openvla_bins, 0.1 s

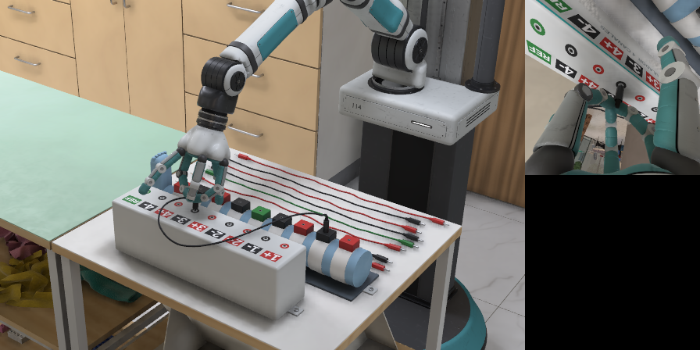R -142 49 1741, -26 96 12, 62 26 -74, 0, tips 0 -8 134, 94 -31 142, 5 5 136, -6 4 136, -94 -30 143. Base. Camera 1006, 1 -89 -46

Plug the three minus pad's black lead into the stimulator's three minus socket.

128 132 130 128 128 128 0 128 128 128 128 128 128 128 128 128 128 128 128 128 128 128 128 128 128
